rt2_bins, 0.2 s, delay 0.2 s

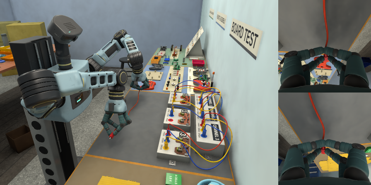R 366 -201 57, 3 -34 -94, 100 -7 6, 0, tips 19 -4 109, 19 8 109, -19 7 128, -19 -16 131. L 376 236 57, 4 34 -94, -100 -1 -5, 0, tips 19 4 109, 19 -8 109, -19 -7 127, -19 16 131. Base. Camera 612 -814 539, -21 88 -43, 97 22 -1

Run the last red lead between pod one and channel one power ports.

0 141 139 148 147 112 112 255 128 128 128 128 128 128 128 128 128 128 128 128 148 124 147 109 115 142 255 128 128 128 128 128 128 128 128 128 128 128 128 128 128 128
